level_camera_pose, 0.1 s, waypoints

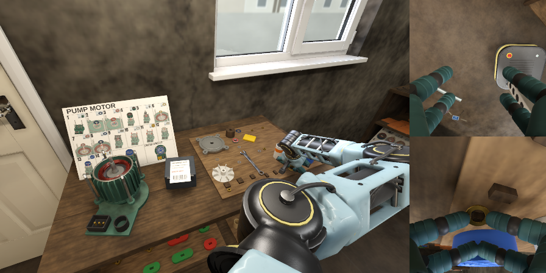R 396 558 583, 40 84 36, -68 0 74, 14, tips 19 -15 109, 19 15 109, -19 6 108, -19 -6 108. L -412 336 -321, 0 100 0, 47 0 88, 56, tips 19 36 131, 19 -36 131, -19 -37 131, -19 36 131. Base. Head -62 34. Camera 578, 0 57 82, 100 0 0
R599640396540584536432500574014t500500500i500500500m500500500r500500500 L397584170500600500547500588056t500500500i500500500m500500500r500500500 B500500500 E500500

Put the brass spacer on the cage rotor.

R595636395540584537432500574000t500502498i500496498m500498499r500502499 L397584170500600501547499588056 E503500
